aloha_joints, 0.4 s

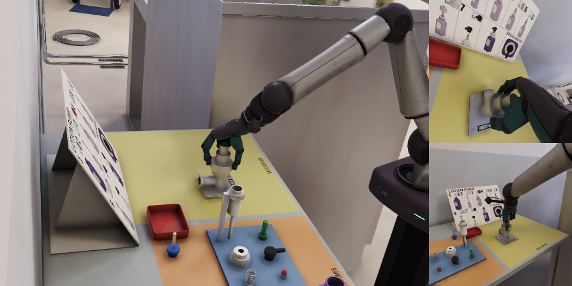R joints 55 31 36 98 -62 37 69, 535 -287 82, -1 0 -100, 61 -79 -1, 52, tips 15 13 124, 24 80 125, 6 80 125, -10 41 57, -22 41 52. Torso joints 619. Base. Camera 1341 668 821, -55 -68 -48, -81 57 11
[0.960, 0.538, 0.633, 1.703, -1.077, 0.644, 1.213, 0.54, 0.015, 0.013, 0.124, 0.024, 0.080, 0.125, 0.006, 0.080, 0.125, -0.010, 0.041, 0.057, -0.022, 0.041, 0.052, 0.619, 0.000, 0.000, 0.000]

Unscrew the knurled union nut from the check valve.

[1.476, 0.895, 1.240, 1.628, -0.857, 0.637, -0.032, 0.39, 0.016, 0.029, 0.122, 0.023, 0.069, 0.124, 0.007, 0.071, 0.123, -0.010, 0.043, 0.056, -0.022, 0.042, 0.051, 0.619, 0.000, 0.000, 0.000]
